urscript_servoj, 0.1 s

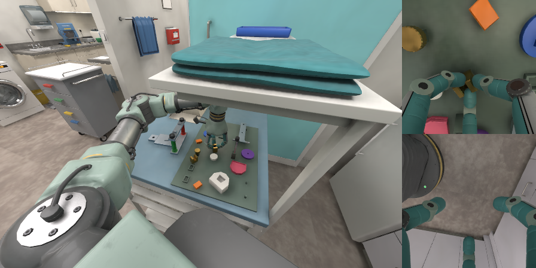R joints 86 103 -78 139 -122 116 -90, 233 -441 56, 0 0 -100, -3 -100 0, 70, tips 0 -43 147, 38 22 147, -37 21 147. L joints 83 46 -77 103 -135 122 57, 496 247 37, 0 0 -100, 74 68 0, 12, tips 0 13 144, 13 -6 145, -13 -6 145. Torso joints 305. Base. Head 34 40. Camera 94 47 479, 63 43 -65, 56 -83 0
servoj([1.4931, 1.7910, -1.3602, 2.4188, -2.1350, 2.0218, -1.5770]) # right
rq_move(129) # right
set_thumb([0.000, -0.043, 0.147]) # right
set_index([0.038, 0.022, 0.147]) # right
set_middle([-0.037, 0.021, 0.147]) # right
servoj([1.4565, 0.8030, -1.3502, 1.7979, -2.3606, 2.1333, 0.9874]) # left
rq_move(234) # left
set_thumb([0.000, 0.013, 0.144]) # left
set_index([0.013, -0.006, 0.145]) # left
set_middle([-0.013, -0.006, 0.145]) # left
set_torso([0.305])
set_base([0.000, 0.000, 0.0000])
set_head([0.5990, 0.6994])

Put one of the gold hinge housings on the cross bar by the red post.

set_index([0.037, 0.022, 0.146]) # right
set_middle([-0.037, 0.022, 0.147]) # right
servoj([1.4632, 0.8036, -1.3507, 1.7964, -2.3580, 2.1382, 0.9831]) # left
rq_move(255) # left
set_thumb([0.000, 0.007, 0.141]) # left
set_index([0.002, -0.001, 0.139]) # left
set_middle([-0.002, -0.001, 0.139]) # left
set_base([0.000, 0.000, -0.0001])
